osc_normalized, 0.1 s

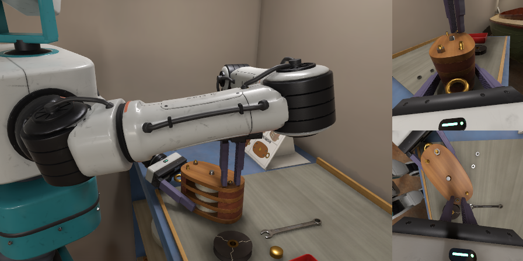R 446 -158 133, 0 0 -100, 87 -49 0, 22. L 438 -59 34, 25 -92 -31, -97 -26 0, 98. Base. Camera -59 -652 552, 58 72 -38, 79 -62 1

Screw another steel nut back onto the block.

[0.000, 0.000, 0.000, 0.000, 0.000, 0.342, 0.65, 0.000, 0.000, 0.000, 0.000, 0.000, 0.000, -0.38, 0.000, 0.000, 0.000]
